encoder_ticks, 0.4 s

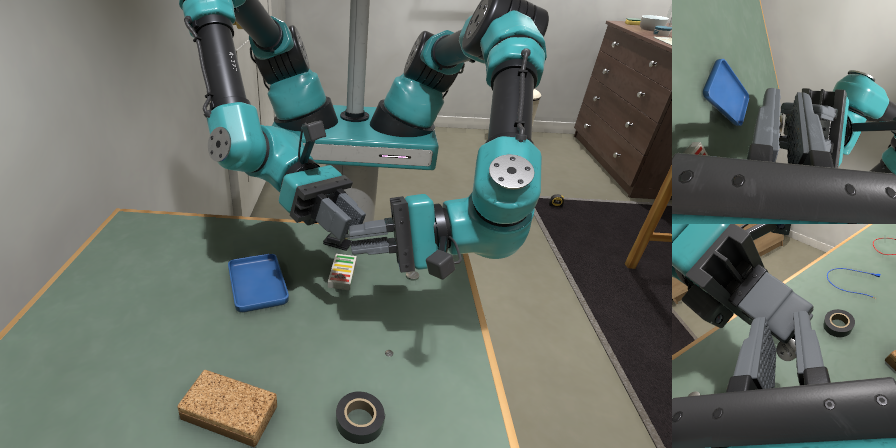R joints -6 53 85 117 35 18, 770 25 183, 68 70 -21, 73 -67 14, 19. L joints 0 64 53 65 72 135, 796 43 173, 10 -98 -17, -34 -19 92, 11. Camera 1310 47 537, -83 -6 -55, -9 100 2
1983,2650,3018,3376,2447,2253,19,2044,2772,2654,2793,2863,3589,11

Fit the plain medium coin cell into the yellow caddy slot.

1983,2650,3018,3376,2447,2253,16,2044,2770,2658,2796,2857,3587,0
